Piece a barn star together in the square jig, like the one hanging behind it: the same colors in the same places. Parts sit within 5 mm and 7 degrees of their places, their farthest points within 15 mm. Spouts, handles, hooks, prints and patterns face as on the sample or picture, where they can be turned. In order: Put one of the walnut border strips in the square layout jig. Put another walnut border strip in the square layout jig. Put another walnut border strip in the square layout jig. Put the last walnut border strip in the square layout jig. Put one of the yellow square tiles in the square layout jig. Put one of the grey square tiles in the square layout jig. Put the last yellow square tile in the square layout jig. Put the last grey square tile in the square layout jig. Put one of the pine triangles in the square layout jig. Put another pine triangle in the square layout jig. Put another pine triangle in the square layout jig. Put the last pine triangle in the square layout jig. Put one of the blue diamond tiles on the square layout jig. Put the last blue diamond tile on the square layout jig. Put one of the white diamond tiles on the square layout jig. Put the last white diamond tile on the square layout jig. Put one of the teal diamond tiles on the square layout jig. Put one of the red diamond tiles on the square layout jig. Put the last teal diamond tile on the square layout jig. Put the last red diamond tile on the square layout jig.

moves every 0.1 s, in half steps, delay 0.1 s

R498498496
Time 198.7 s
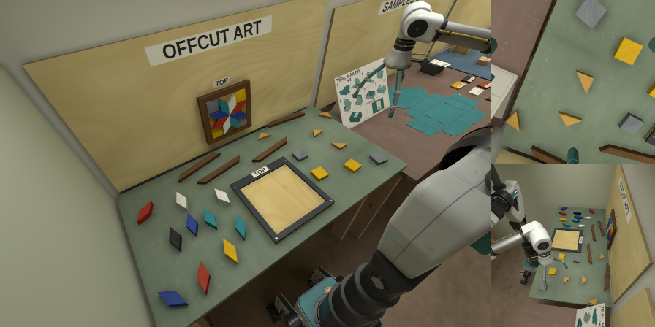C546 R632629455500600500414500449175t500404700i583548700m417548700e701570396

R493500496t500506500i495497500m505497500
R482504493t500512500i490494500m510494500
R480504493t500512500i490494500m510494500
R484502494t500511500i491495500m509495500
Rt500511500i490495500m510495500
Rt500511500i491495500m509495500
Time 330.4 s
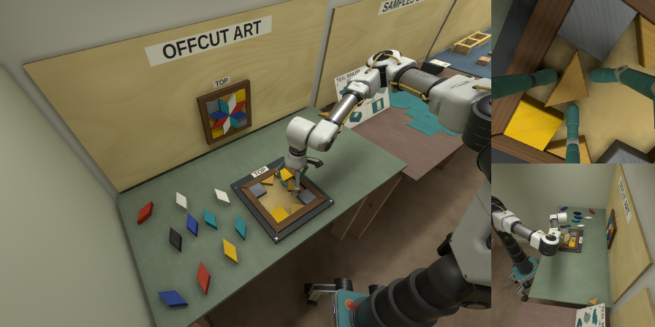C546 R542687394500600500418500443042t500473699i524514700m476513699e616589440

R495494493524502463500
R498492496528502458500
R507492501530502457500e397508461
R516494506528500458500e411506462
R524496512521500470500e444498476
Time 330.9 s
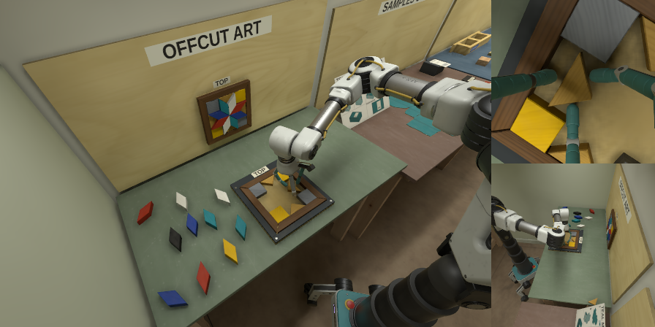C546 R542687394523596515420527446042t500473699i524514700m476513699e598592435

R528498516e487500494
R528496516505500494500
R526498512
hold
hold
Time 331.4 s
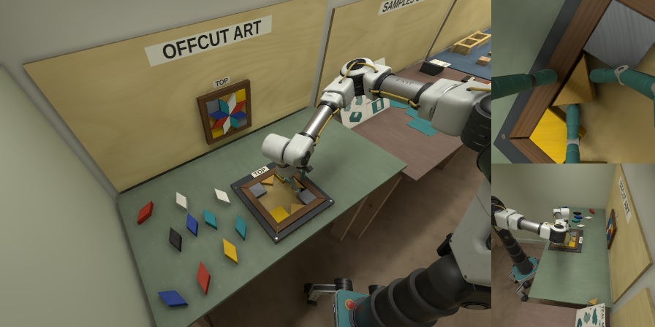C546 R548686398535591523425542449042t500473699i524514700m476513699e593591432

hold
Ri499499499
hold
Ri499498499m501500500
R500496497
R497492495i498498500
R495482493
R497470495m502499500
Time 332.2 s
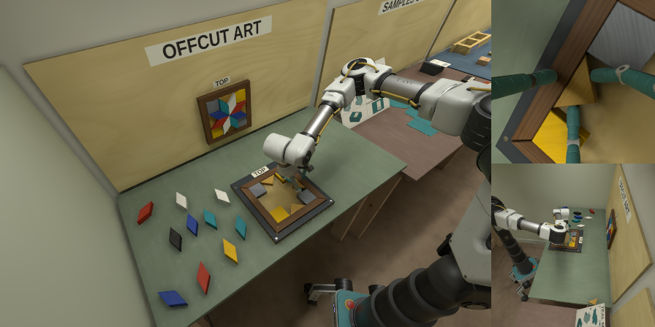C546 R548686398535591523425542449043t500473699i525514699m476514700e593591433

R502458504502502501500t500504500i501500500m505497500
R511452520502506501500i502501500
R523448547502510504500t500504500m504497500
R538448578502518507500t500504500m504497500
R550456601503522508500t500504500m504497500
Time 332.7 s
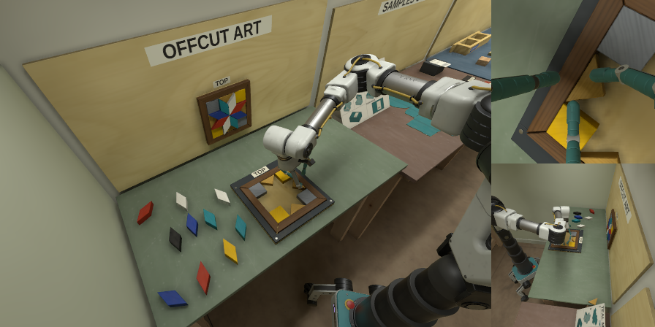C546 R549679401535591523423542451036t500477699i525514699m481511700e597588435

R558470619505526510500t500504500m504498500
R560484626505528510500t500504500m505498500
R560492629505528510500t500504500m504498500
R562494630505528510500t500504500m504497500
R562496630508528509500t500504500m504497500
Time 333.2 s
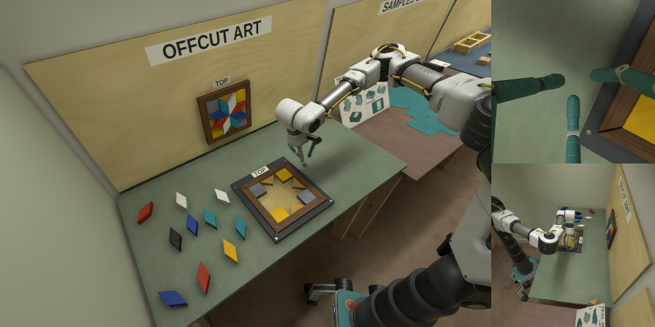C546 R559673424533593519414537466027t500484699i525514699m487508700e619584441

R563496629508528509500t500504500m504497500
R562496627508528509500t500504500m505498500
R562496627508528509500t500504500m505498500
R560496629509528508500t500504500m505498500
R562496630509528508500t500504500m504498500
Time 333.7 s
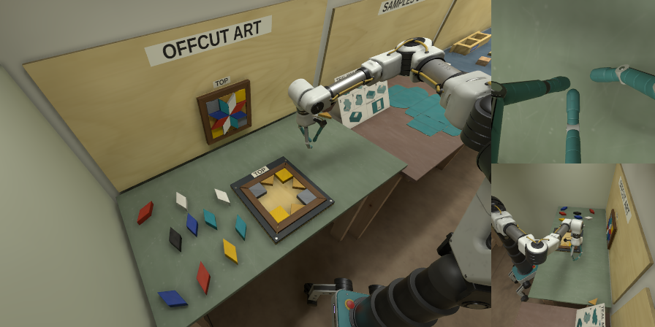C546 R572673453530594516406532488016t500491699i525514699m495503700e641580442

R562496627509528508500t500504500
R562496627511528509500t500505500
R562496627512528508500t500502500i497499500m503497499
R563496629512528508500t500504498i493497499m507494497
R562496627510528506500t500503499i496498500m501497499
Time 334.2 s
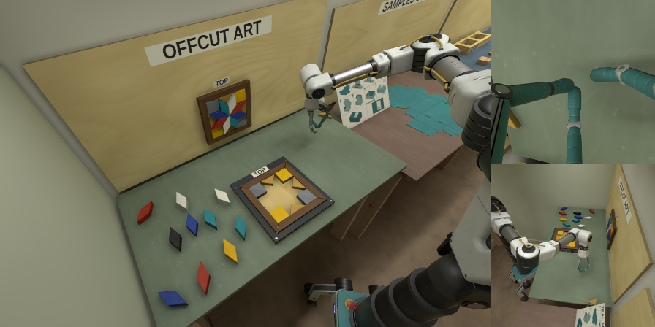C546 R582673477528595516404527506013t500494700i524514699m497504700e648578442

R562496627510528506500i496498500
R562496627512528505500i497498501
R562498627512528505500t500503500i496498500
R560502626512528505500i496497500
R560516623512526505500i496497500
